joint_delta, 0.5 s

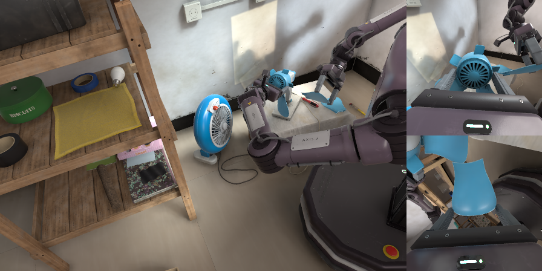R joints 47 102 -84 122 -29 46 -32, 300 -241 503, 5 88 -48, -51 -39 -77, 98. L joints 64 16 -83 75 -28 27 41, 496 -204 539, -11 -95 -29, -97 16 -16, 85. Torso joints 307. Base. Camera 166 764 1285, 44 -54 -71, -84 -52 -13

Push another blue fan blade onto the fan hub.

R491493510501571566298491 L499502501502502498500490 B500500500
